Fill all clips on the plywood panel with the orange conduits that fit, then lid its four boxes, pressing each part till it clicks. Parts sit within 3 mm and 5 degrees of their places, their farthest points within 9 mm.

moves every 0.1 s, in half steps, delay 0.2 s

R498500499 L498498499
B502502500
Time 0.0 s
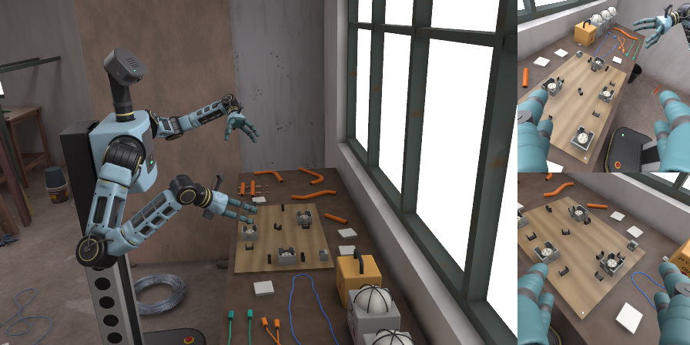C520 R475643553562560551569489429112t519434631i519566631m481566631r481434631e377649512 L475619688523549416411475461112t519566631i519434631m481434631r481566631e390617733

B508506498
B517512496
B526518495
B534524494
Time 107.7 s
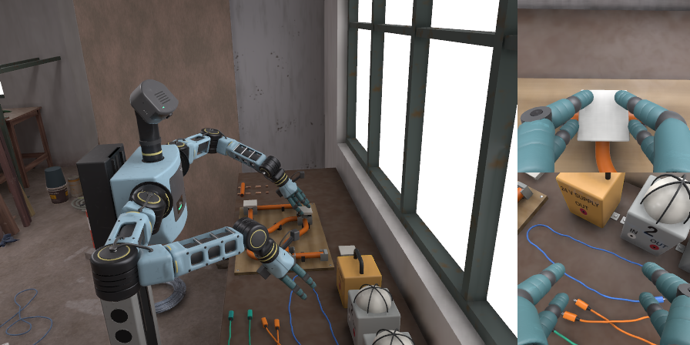C520 R516663486549582529551500414080t519452631i519548631m481548631r481452631e422614432 L536684643558581500501500400021t519519631i519481631m481465632r481535632e441620683

L496514502
L496520502
L497520500
L498518499501500506500
L500516500500498513500
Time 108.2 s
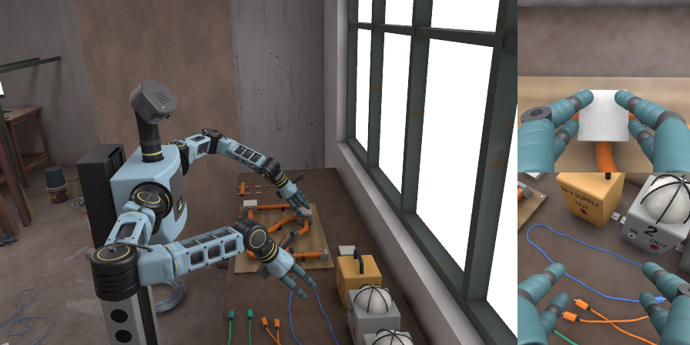C520 R516663486549582529551500414080t519452631i519548631m481548631r481452631e422614432 L535686644559581501501501400021t519519631i519481631m481465632r481535632e441621683

L502518501500498523500
L503524503499498530500
L504528501499500536500
L504530501500500538500
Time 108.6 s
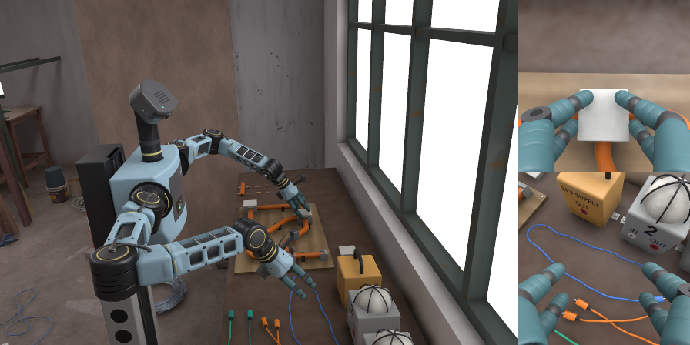C520 R515662485549582529551500414080t519452631i519548631m481548631r481452631e422614432 L536688643552586502501501400021t519519631i519481631m481465632r481535632e445621681

L503532503499500533500
L500532503500500526500t500500501
L499532504499500517500i500501500
L497534503t499500502
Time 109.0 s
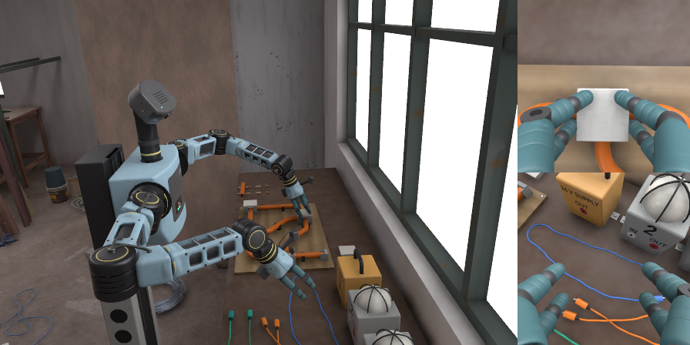C520 R515662485549582529551500414080t519452631i519548631m481548631r481452631e422614432 L536689643535594501501501400021t519518630i519481631m481464631r481534632e452621677

Lt499500503i500503501
Lt499501503i500504501
Lt498502503i500506501
L498532506t499502503i500505501m500513499r500490499
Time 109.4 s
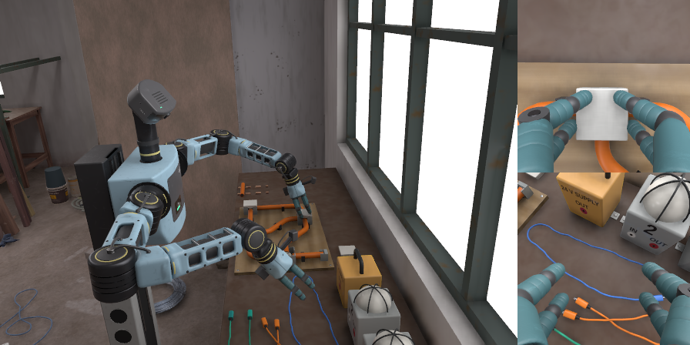C520 R515662485549582529551500414080t519452631i519548631m481548631r481452631e422614432 L536688643532595501501501400021t519517631i519480631m481463632r481533632e453621677

L498518506t500501501i500501500m500504500r500497500
L499502504t500501499i500498499m500499500r500501500e509492495
L499498504t500503499i500496499m500497500r500503500
L499492502t500505499i500493499m500495499r500504499
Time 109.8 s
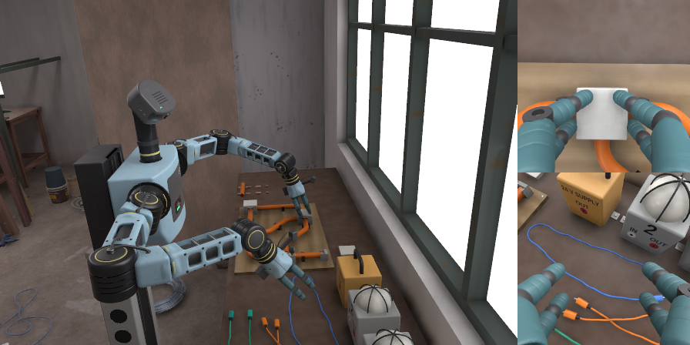C520 R515663485549582529551500414080t519452631i519548631m481548631r481452631e422614432 L536688643532595501501500400020t519517632i519481632m481462632r481534632e453620677

L500474497502500501500t500525499i500476499m500483499r500516498
L504454485501500498500t500534499i500472500m500478500r500525498
L521448455501500493500t500525500i500478500m500485500r500517500
L539456423499502489500t500510500m500496500r500505500
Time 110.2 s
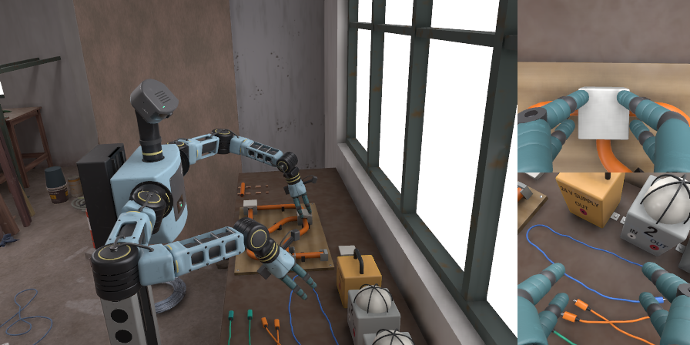C520 R516663486549582529551500414080t519452631i519548631m481548631r481452631e422613432 L537686643529596501501501400047t519532631i519469631m481453632r481543631e453619677

L553472399500502484500m500505499r500494500
L559484389500502484500m500508499r500492500
L559494386499502482500m500507499e570504436
L559498386499502482500m500505500e567502430
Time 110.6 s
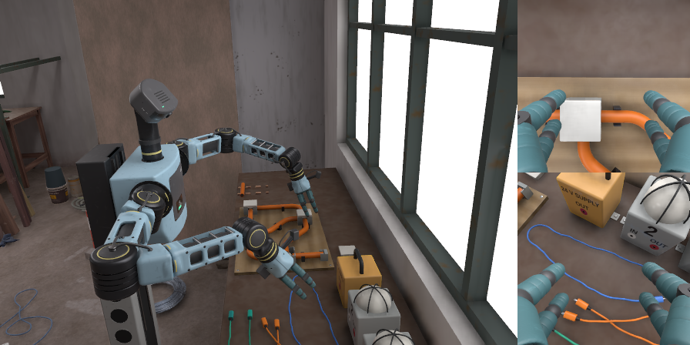C520 R516662486549582529551500414080t519452631i519548631m481548631r481452631e422613432 L544679630536593501500501400081t519549631i519452631m481446632r481552631e462618670

L559500386498502480500
L562500385498502480500
L562502385498502480500
L561506387499502482500
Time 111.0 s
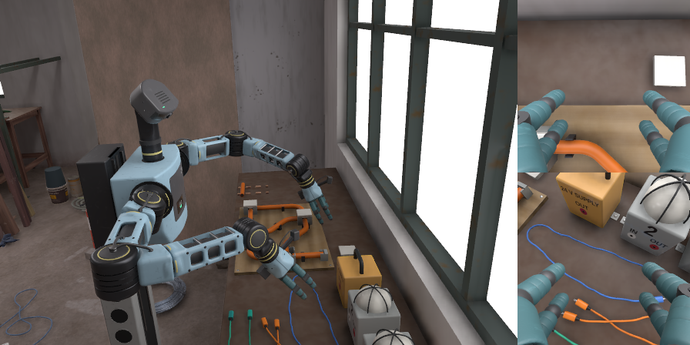C520 R516662485549582529551500414080t519452631i519548631m481548631r481452631e422613432 L555679610545589500499501400081t519549631i519452631m481452631r481549631e473619657

L556518393499502482500
L550530404498502483500
L533542434
L518544465499502492500
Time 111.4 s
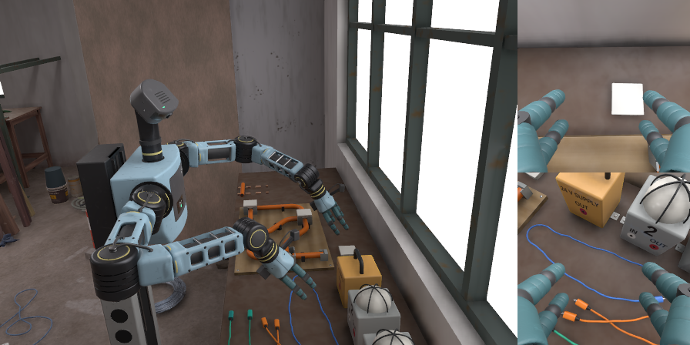C520 R516663485549582529551500414080t519452631i519548631m481548631r481452631e422613432 L566680590553585499498500400081t519549631i519452631m481452631r481549631e481622641

L506532489
L498518499
hold
hold
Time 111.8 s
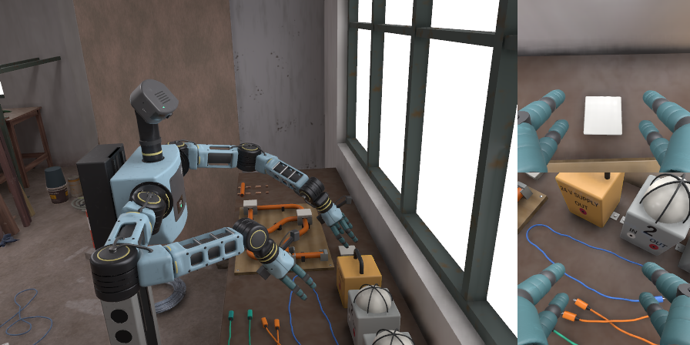C520 R516663485549582529551500414080t519452631i519548631m481548631r481452631e422613432 L569687583557582499497500400081t519549631i519452631m481452631r481549631e483625635

hold
L497516503t500496500i500504500m500503500r500496500
L497532503t500493500i500511500m500511500r500489500
L497544503t500497500i500503500m500503500r500497500
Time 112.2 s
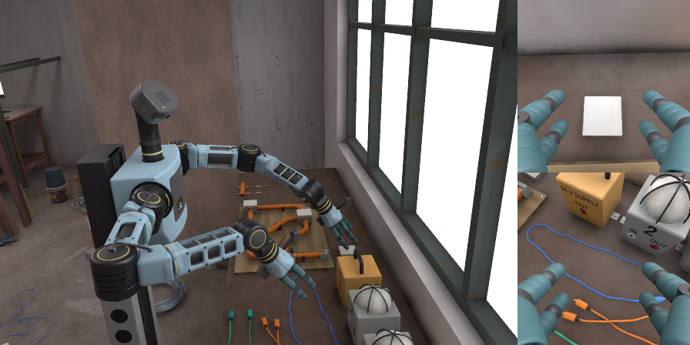C520 R516663485549582529551500414080t519452631i519548631m481548631r481452631e422613432 L569688583557582499497500400080t519548631i519452631m481452631r481548631e482626635

L497544503t500490499i500515499m500515499r500485499
L496538502t500501500i500497500m500497500r500502500
L496530502
L496516502i500493500m500493500r500507500
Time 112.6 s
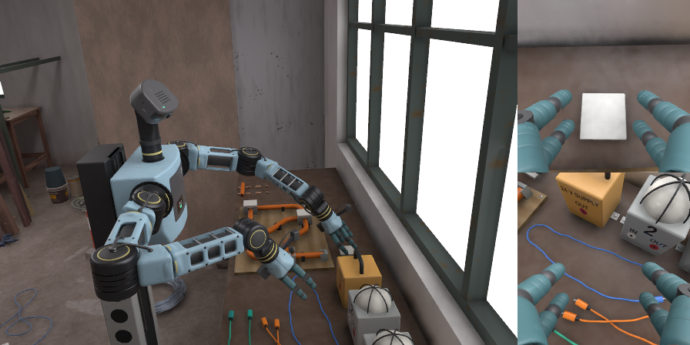C520 R516663485549582529551500414080t519452631i519548631m481548631r481452631e422613432 L569696584557582499497500400061t519540631i519463631m481462631r481538631e482629634

hold
hold
hold
Lt500491500i500508500m500509500r500492500
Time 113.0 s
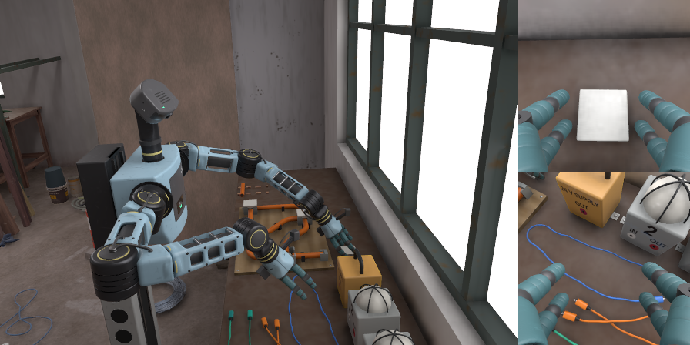C520 R516663485549582529551500414080t519452631i519548631m481548631r481452631e422613432 L569698584557582499497500400072t519544631i519456631m481456631r481544631e482631633

Lt500479500i500514500m500514500r500486500
Lt500479500i500514500m500516499r500484499
Lt500482499i500512500m500516498r500484498
Li500511500m500516498r500484498
Lt500495500i500511500
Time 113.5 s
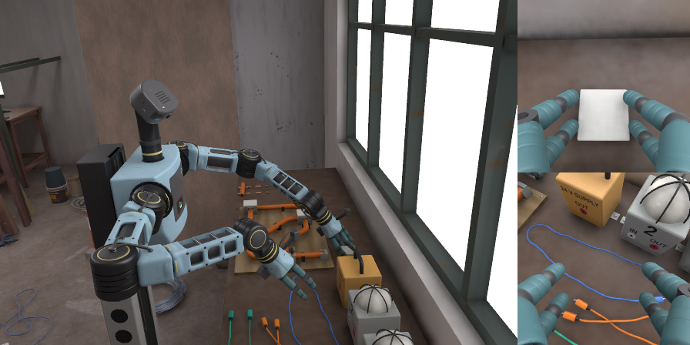C520 R516663485549582529551500414080t519452631i519548631m481548631r481452631e422613432 L569698584557582499497500400038t519523631i519469631m481464631r481536631e482631633

Li500510500
hold
hold
hold
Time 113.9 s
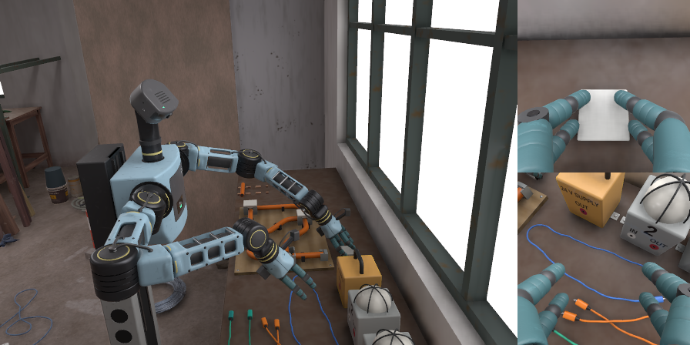C520 R516663485549582529551500414080t519452631i519548631m481548631r481452631e422613432 L569698584557582499497500400022t519518631i519480631m481465631r481535631e482631633

L499478502
L496454502
L483424499
L467410494
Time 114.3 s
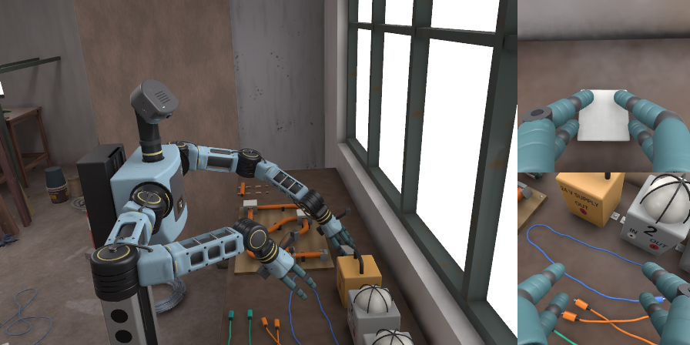C520 R516663485549582529551500414080t519452631i519548631m481548631r481452631e422613432 L569695584557582499497500400020t519518631i519482631m481465631r481535631e482629634

L438416488500498500500
L411434482
L391460476500498500500
L382480474500498500500e488484534
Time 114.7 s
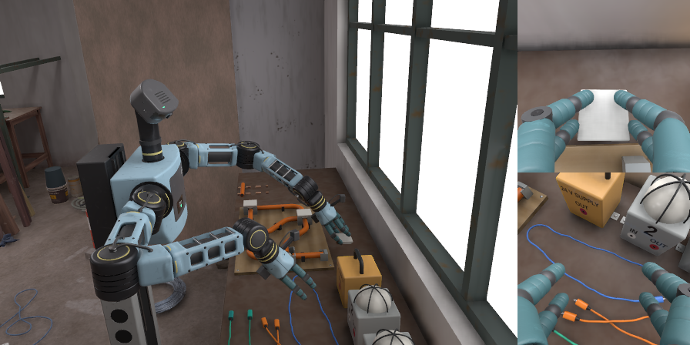C520 R516663485549582529551500414080t519452631i519548631m481548631r481452631e422613432 L560681582558582499498500400020t519518631i519482631m481465631r481535631e481622642

L376494475500498500500e490492525
L376500475500498500500e492494519
L376502475500498500500
L376502475
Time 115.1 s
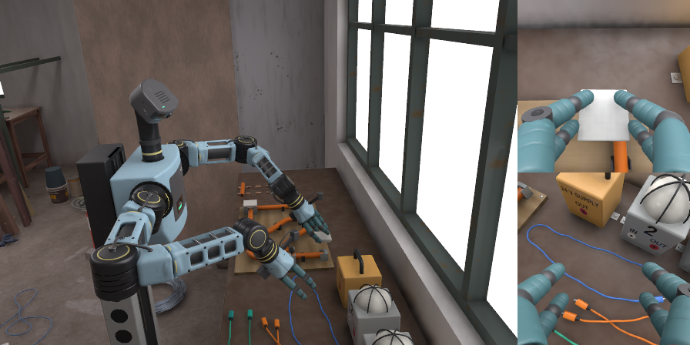C520 R516663485549582529551500414080t519452631i519548631m481548631r481452631e422613432 L540679577559581499499500400020t519518631i519482631m481465631r481535631e479620647

L381508476500498500500
L391514476
L419522483
L448528488500498503500
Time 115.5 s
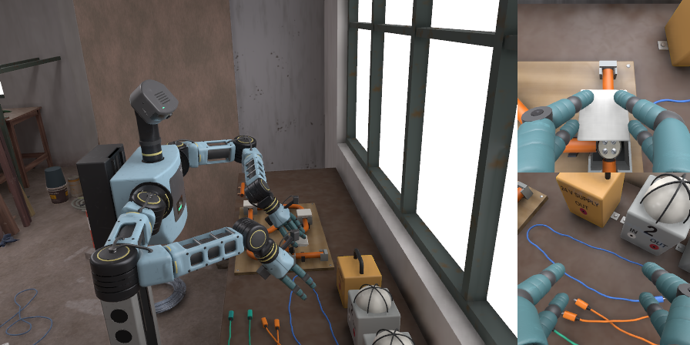C520 R516663485549582529551500414080t519452631i519548631m481548631r481452631e422614432 L520679573559580500500500400020t519518631i519482631m481465631r481535631e479622648

L473524496
hold
hold
hold
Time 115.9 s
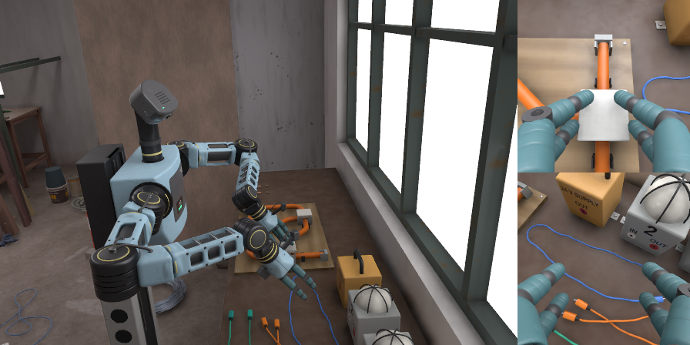C520 R516663485549582529551500414080t519452631i519548631m481548631r481452631e422614432 L513683571559581501501500400020t519518631i519482631m481465631r481535631e479624646

hold
L497506503
L497514503
L496520505
L497520503
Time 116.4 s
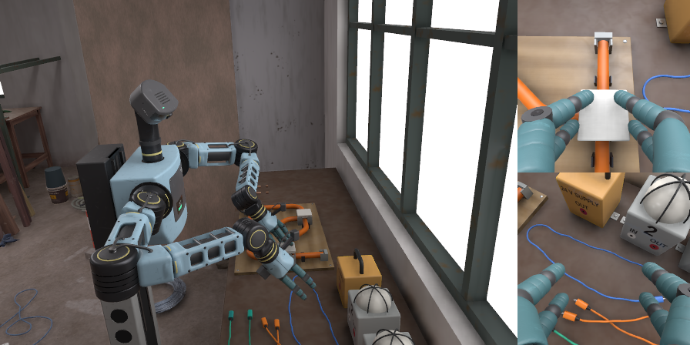C520 R516663485549582529551500414080t519452631i519548631m481548631r481452631e422614432 L513684571558581501501500400020t519518631i519482631m481465631r481535631e479625646

L497518503500500503500
L500514503500500510500
L503516503499500520500
L506520502500500531500
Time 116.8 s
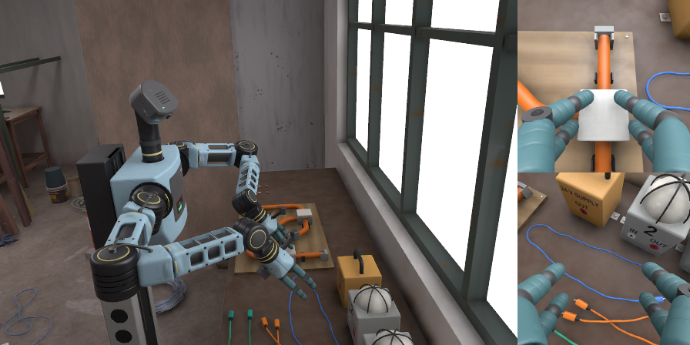C520 R516662485549582529551500414080t519452631i519548631m481548631r481452631e422614432 L513687572558582501501500400020t519518631i519482631m481465631r481535631e479626646

L506524502500500538500
L506526502500500538500
L505526504499500533500
L502526504498500524500
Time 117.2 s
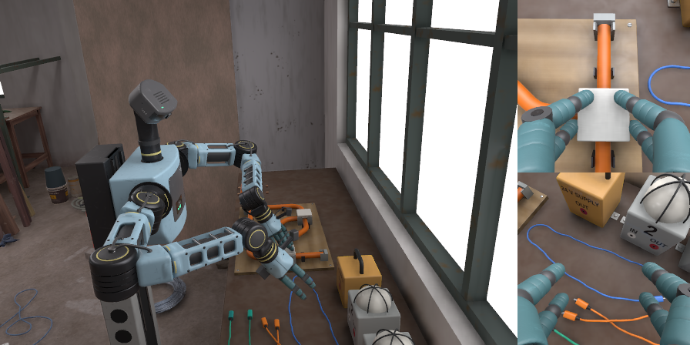C520 R515662485549582529551500414080t519452631i519548631m481548631r481452631e422614432 L513689571542591501501501400020t519518631i519482631m481464631r481535631e479625645

L500528503500500516500t500501500
Lt500502501
hold
Lt499503502
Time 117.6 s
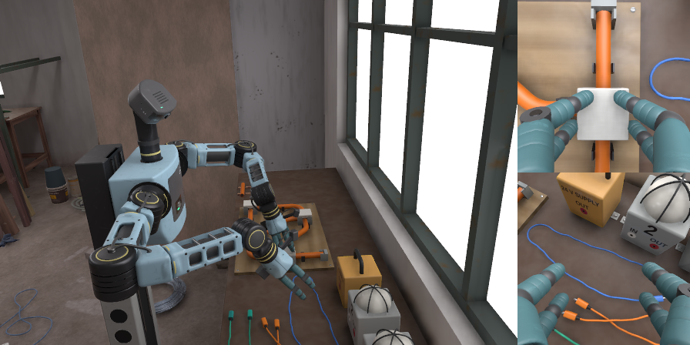C520 R515662485549582529551500414080t519452631i519548631m481548631r481452631e422614432 L514689571532595500501500400020t519518630i519482630m481464631r481534631e480625645

Lt499503503i500500502
L499526504i500501502m500512499r500489499
L499514504t500501501i500500501m500504500r500496500
L499500504t500501499i500499499m500499500r500501500
L499496504t500504499i500496499m500497500r500503500
L497490503t500506500i500494500m500495500r500505500
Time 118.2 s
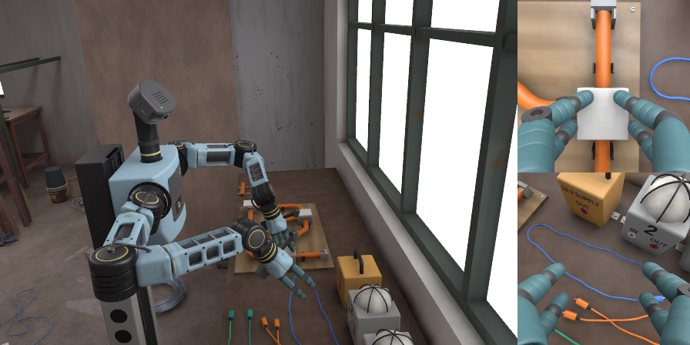C520 R515663485549582529551500414080t519452631i519548631m481548631r481452631e422614432 L514688571531595500501500400020t519518631i519482631m481463632r481535631e479625645

L496470502t500526500i500476500m500483499r500517499
L492444501498500499500t500529500i500473500m500481499r500523499
L479416501499500492500t500522500i500477500m500487500r500514500
L460400501499500482500m500498500r500503500e497450513
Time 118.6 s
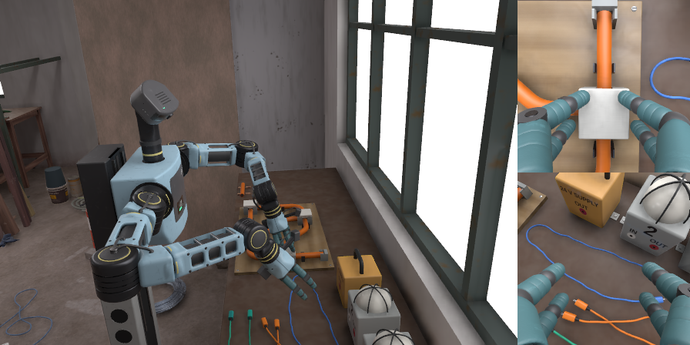C520 R516663485549582529551500414080t519452631i519548631m481548631r481452631e422614432 L514686572530596501501501400047t519533631i519470631m481454632r481545631e480623645

L440398501500500472500m500505500r500494500e497448513
L428406501501500467500m500506500r500493500e498450506
L430428500500500469500
L445448502500500474500
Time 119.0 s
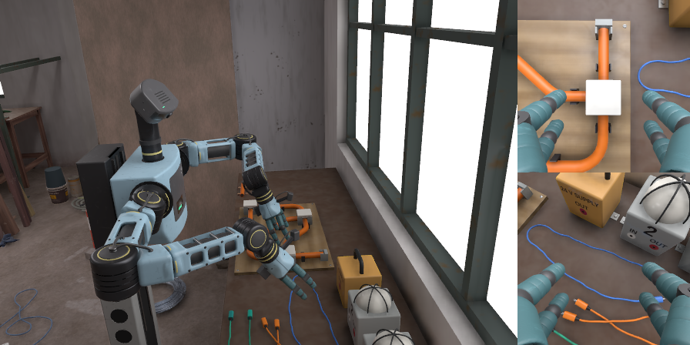C520 R516662485549582529551500414080t519452631i519548631m481548631r481452631e422613432 L507669571541591500500500400080t519548631i519453631m481448631r481552631e479615648

L468472502
L485488503m500501500
hold
hold
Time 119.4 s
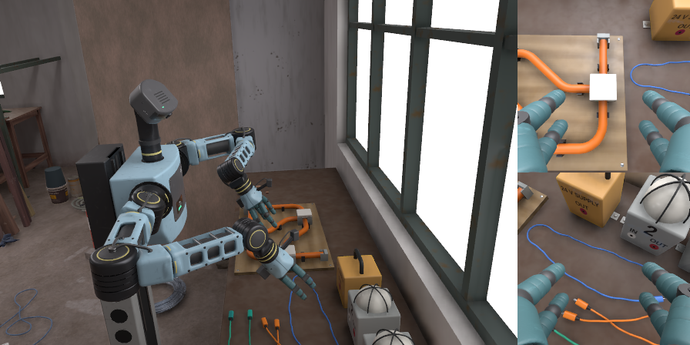C520 R516662485549582529551500414080t519452631i519548631m481548631r481452631e422614432 L499660571553585500500500400080t519548631i519452631m481451631r481548631e479611647

hold
hold
hold
hold
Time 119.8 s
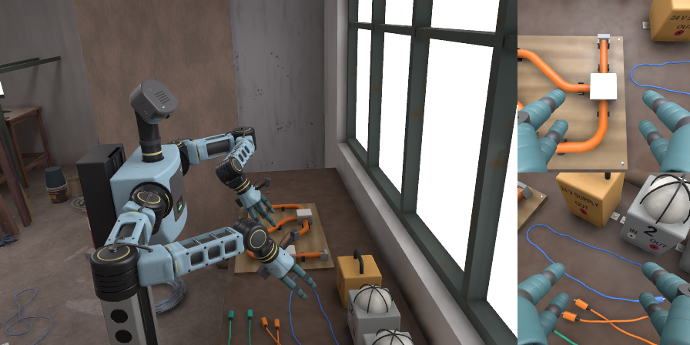C520 R516663485549582529551500414080t519452631i519548631m481548631r481452631e422614432 L499660572553585500500500400080t519548631i519452631m481451631r481548631e479611647

hold
hold
hold
hold
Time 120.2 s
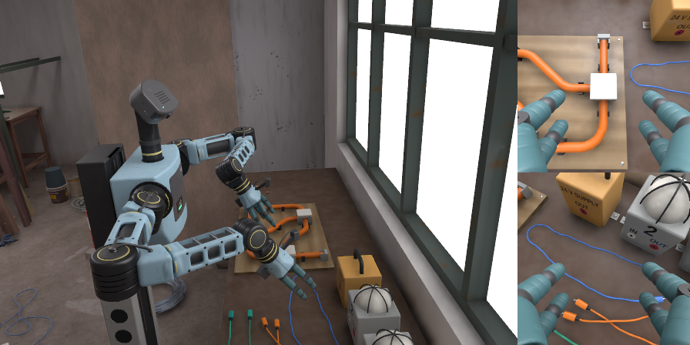C520 R516663485549582529551500414080t519452631i519548631m481548631r481452631e422614432 L499660572553585500500500400080t519548631i519452631m481451631r481548631e479611647

done
